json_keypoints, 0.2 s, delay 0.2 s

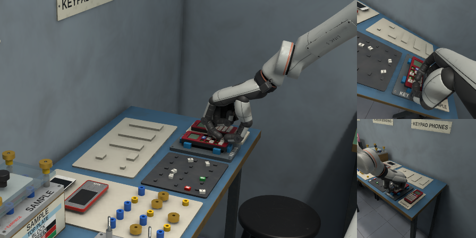R 568 -97 33, 5 10 -99, 100 -3 5, 0, tips 25 54 154, 26 79 157, 9 64 91, -14 60 81, -31 59 74. Base. Camera 42 1292 705, 40 -83 -38, -89 -45 5
{"arm": {"points": [561.1, -108.3, 152.1, 557.6, -96.4, 32.3, 577.5, -97.1, 33.3], "thumb": [24.7, 53.6, 154.4], "index": [26.3, 79.2, 156.6], "middle": [9.3, 63.8, 91.1], "ring": [-13.9, 60.0, 81.3], "little": [-31.1, 59.0, 73.8]}, "base": [0.0, 0.0, 0.000]}

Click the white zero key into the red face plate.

{"arm": {"points": [561.4, -100.0, 151.5, 557.4, -96.1, 31.2, 577.4, -96.6, 32.2], "thumb": [25.3, 57.6, 152.5], "index": [26.7, 75.8, 154.4], "middle": [9.3, 63.2, 91.4], "ring": [-14.0, 59.6, 81.4], "little": [-30.6, 59.0, 73.8]}, "base": [0.1, -0.1, 0.000]}
